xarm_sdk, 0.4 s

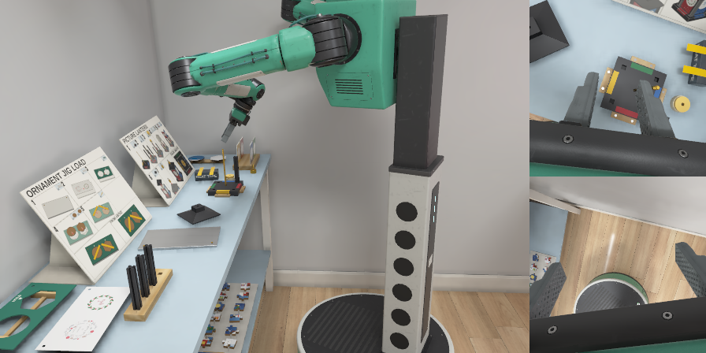R 229 -548 465, 30 -19 -93, -66 -75 -6, 110. L 559 94 235, 44 32 -84, 59 -81 1, 38. Base. Camera -455 1359 637, 52 -78 -33, -84 -54 -5
right.set_servo_cartesian([228.6, -547.7, 465.0, -176.5, -20.8, -42.5])
right.set_gripper_position(850)
left.set_servo_cartesian([559.2, 94.0, 234.9, 179.5, -33.0, 36.6])
left.set_gripper_position(294)
base.move(0.0, 0.0, 0.0)

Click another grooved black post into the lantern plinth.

right.set_servo_cartesian([228.6, -547.8, 464.9, -176.6, -20.7, -42.5])
left.set_servo_cartesian([525.8, 187.7, 256.8, 180.0, -33.6, 48.6])
left.set_gripper_position(340)
base.move(0.1, 0.1, 0.0)
